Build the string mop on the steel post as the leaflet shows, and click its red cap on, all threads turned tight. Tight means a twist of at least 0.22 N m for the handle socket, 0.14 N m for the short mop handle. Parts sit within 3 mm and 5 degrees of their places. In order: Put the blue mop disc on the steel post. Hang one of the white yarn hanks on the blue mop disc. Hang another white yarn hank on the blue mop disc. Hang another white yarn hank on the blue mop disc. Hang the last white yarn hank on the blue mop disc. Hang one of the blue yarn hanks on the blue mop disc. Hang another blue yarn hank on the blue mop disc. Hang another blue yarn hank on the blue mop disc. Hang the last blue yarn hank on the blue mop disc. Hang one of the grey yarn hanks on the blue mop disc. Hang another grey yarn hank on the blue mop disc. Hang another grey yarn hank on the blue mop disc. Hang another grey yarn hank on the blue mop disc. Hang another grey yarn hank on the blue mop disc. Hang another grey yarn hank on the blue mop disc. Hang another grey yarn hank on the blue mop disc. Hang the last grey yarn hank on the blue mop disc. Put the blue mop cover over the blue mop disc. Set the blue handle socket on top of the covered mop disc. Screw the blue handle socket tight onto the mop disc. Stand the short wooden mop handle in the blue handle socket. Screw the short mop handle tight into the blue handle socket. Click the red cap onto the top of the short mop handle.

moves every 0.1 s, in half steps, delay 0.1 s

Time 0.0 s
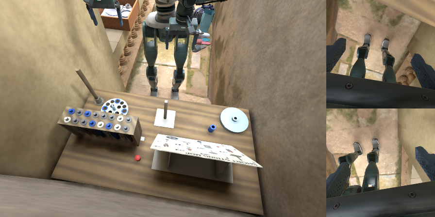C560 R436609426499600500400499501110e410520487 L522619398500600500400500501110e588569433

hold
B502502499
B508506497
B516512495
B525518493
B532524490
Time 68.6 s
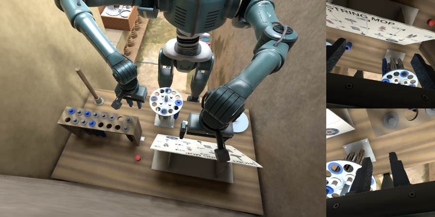C560 R469644331500600500403500524029e426562387 L532619288500600500401500514110e582571344

R395514470500524500500
R395516470501524502500
R396516472499524503500
R397514469498524501500
R395514470498524501500e499514498
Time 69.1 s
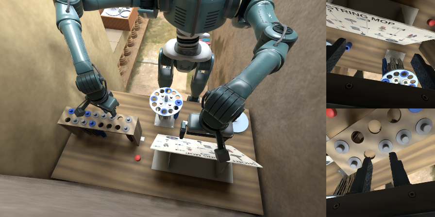C560 R444647325501600501409500542029e420569392 L532619288500600500401500514110e582571344

R407520474500520500500
R430532480500516500500
R459542488498510501500
R484544494
R496532498
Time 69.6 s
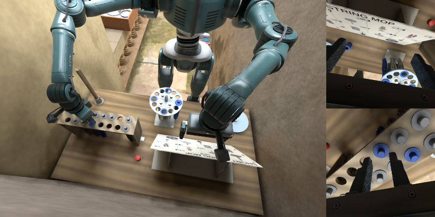C560 R420655319501600500419500558029e421575389 L532619288500600500401500514110e582571344

R500516500
hold
hold
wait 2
R499502498500500500471
hold
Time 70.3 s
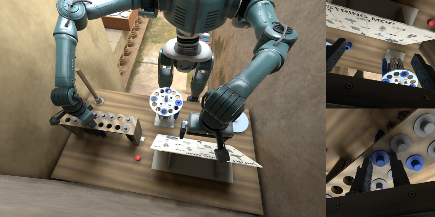C560 R420659319500600500419500558029e421577389 L532619288500600500401500514110e582571344

hold
hold
hold
hold
R500496500
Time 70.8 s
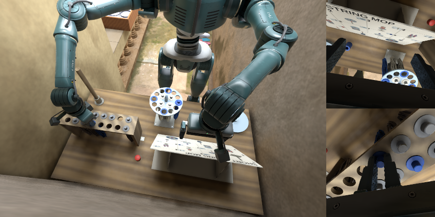C560 R420659318500600500419500558012e421577388 L532619288500600500401500514110e582571344

R500480500
R500458500
R500428500
R502406499
R502394499
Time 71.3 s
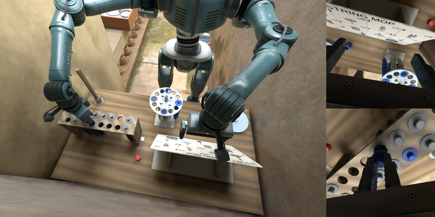C560 R420648318500600499419501558012e420574390 L532619288500600500401500514110e582571344

R500390500e502452511
R499388498e507450507
R500390500
R501392502
R509394503502498499500
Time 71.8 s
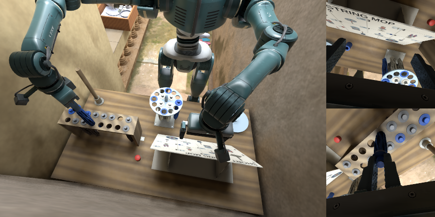C560 R420620318500600499419500558012e420562393 L532619288500600500401500514110e581571344

R532414513502492499500
R558440524501484502500
R580468536501480502500
R595488544500476500500e491480527
R600498548501474497500e493484523
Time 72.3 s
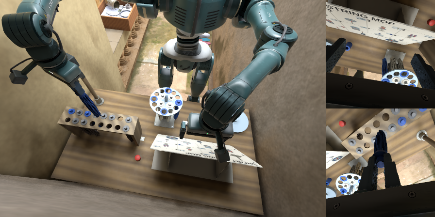C560 R431603323499600500414500550012e421554397 L532619288500600500401500514110e581571344

R601500547501474497500e497488514
R601500547502476499500e503488505
R601500547502476499500e508486497
R603498546502474499500e512484492
R602498544500474500500e517482486
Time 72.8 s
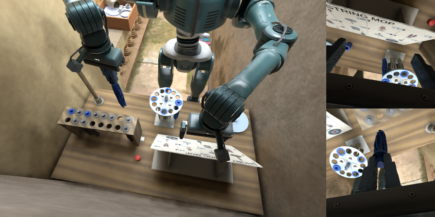C560 R460603336500600500404500528012e421550400 L532619288500600500401500514110e581571344

R601500547500474500500e522482483
R600500545501476497500e528480480
R592506540501478497500
R580516536502480499500
R554528525502486499500
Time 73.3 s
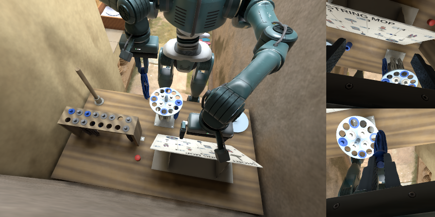C560 R485603347500600500400500506012e427545396 L532619288500600500401500514110e581571344

R528532513
R508522505
hold
R500502500
hold
hold
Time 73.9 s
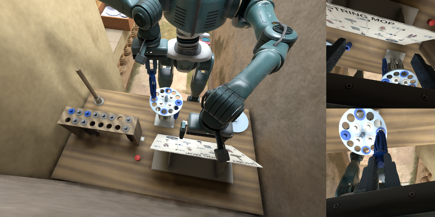C560 R491608350500600501400500502012e429546392 L532619288500600500401500514110e581571344

hold
R498520501
R498542504
R498568504e497522488
R500584500e501524483
R500600500e504532476
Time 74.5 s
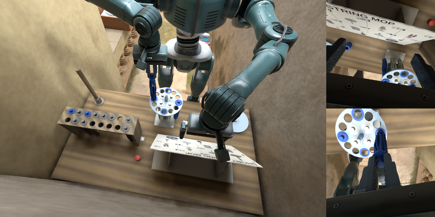C560 R491617350500600501400500502012e429548390 L532619288500600500401500514110e582571344

R501610502
R499610503
R501604502
R500582500
R500556500
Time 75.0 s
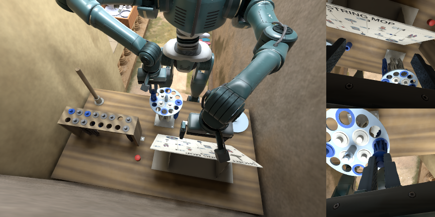C560 R491644350500600501400500502012e430560383 L532619288500600500401500514110e581571344

R500526500
R500508500
Re502494499
hold
hold
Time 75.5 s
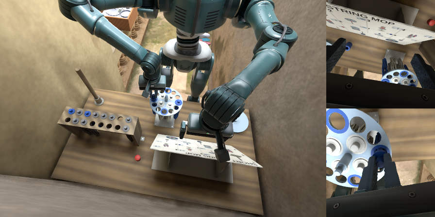C560 R491652350500600501400500501012e431563381 L532619288500600500401500514110e581571344

R500510500
R501520502
R501524502
R500522500498500501500
hold
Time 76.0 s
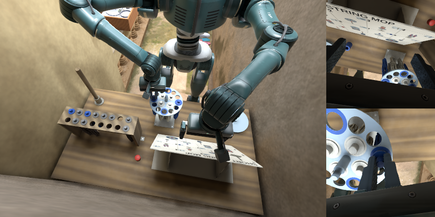C560 R491654350500600501400500501012e432565380 L532619288500600500401500514110e582571344

R500504500
hold
hold
R500500500500500500510
R500500500500500500508
hold
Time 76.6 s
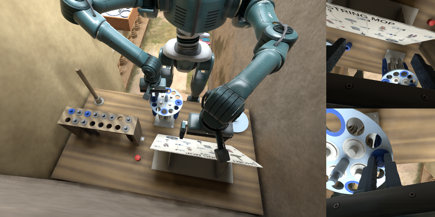C560 R491656350500600500400500501018e432565379 L532619288500600500401500514110e582571344

hold
R500490500
R500470500
R488458496500502500509
R466458491500508500500
R438472485502514499500
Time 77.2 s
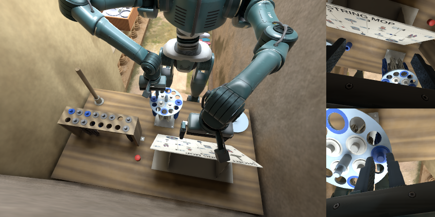C560 R490651350500600500400500502024e431563381 L532619288500600500401500514110e582571344

R412490478500518500500
R397502473500522500500e447524555
R392506472500524500500e452528555
R392506472500524500500
R392506472501524502500
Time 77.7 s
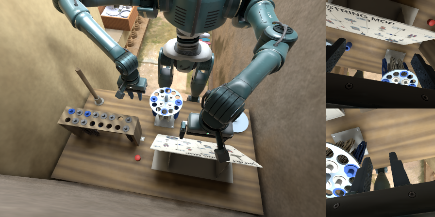C560 R468648345501600500402501519029e418566394 L532619288500600500401500514110e582571344

R393506471501524502500
R393506471500524500500e478524533
R392506472498524501500e481528529
R390506473498524501500e489516516
R395504473499524503500e496510505
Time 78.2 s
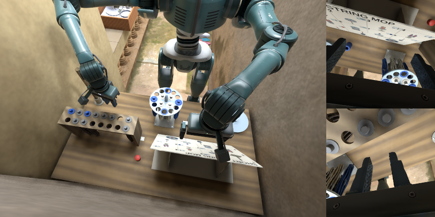C560 R439650338501600500408501540029e412572404 L532619288500600500401500514110e582571344

R393504471501524502500e501510497
R408512476500522500500e503510491
R428526480498516501500e506512487
R456536488498510501500e505520485
R482542495e505520485
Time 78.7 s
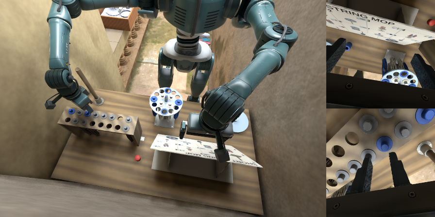C560 R414653332501600500418500557029e412574403 L532619288500600500401500514110e582571344

R496532498
R500518500
hold
hold
hold
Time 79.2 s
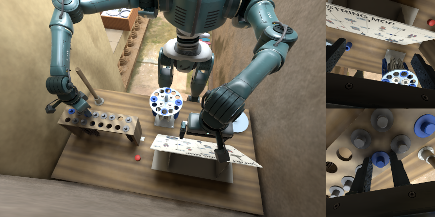C560 R412659331500600500419500558029e413577401 L532619288500600500401500514110e582571344

hold
R501500502500500500471
hold
R500500500
hold
hold
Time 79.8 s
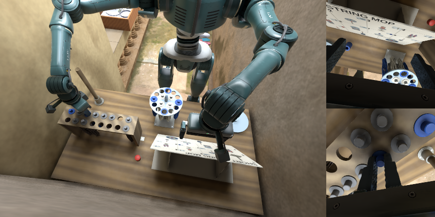C560 R412659331500600500419500558013e413577401 L532619288500600500401500514110e582571344

hold
R500496500
R500480500
R500456500
R500426500
R500406500
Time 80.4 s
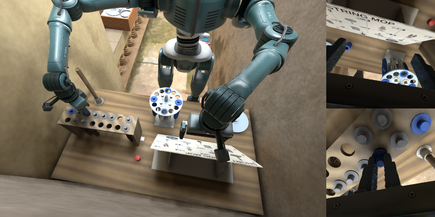C560 R412653331500600500419500558012e412576402 L532619288500600500401500514110e582571344

R500394500
R499390498
R501388497e504462507
R502388499e508456502
R503390501
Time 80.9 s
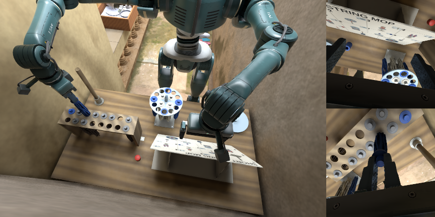C560 R412625331501600500419501558012e412567406 L532619288500600500401500514110e582571344

R509394503500498500500
R534416512500492500500
R563442521501488502500
R588472529501484502500
R601490535502482499500
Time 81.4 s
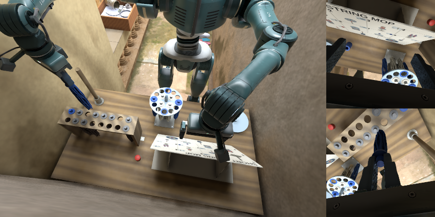C560 R419604333500600500416500555012e413559408 L532619288500600500401500514110e581571344

R605498537502482499500e499490510
R605498537502480499500e504486502
R606500536501480497500e507486496
R608500535501480497500e510486489
R606500536502482499500e514482481
